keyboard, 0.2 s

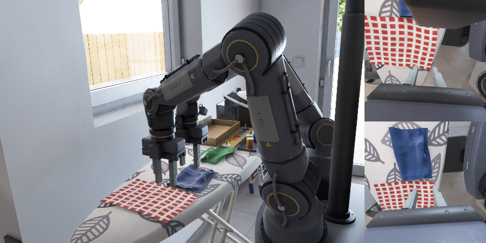R 3 376 900, 0 100 1, 87 1 -50, 39. L -64 378 789, 0 100 0, 86 0 -51, 36. Base. Camera 1399, -1 26 96, 100 5 0

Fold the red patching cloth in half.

R> a3 f23 s14 x3 L> a5 f23 s10 e1
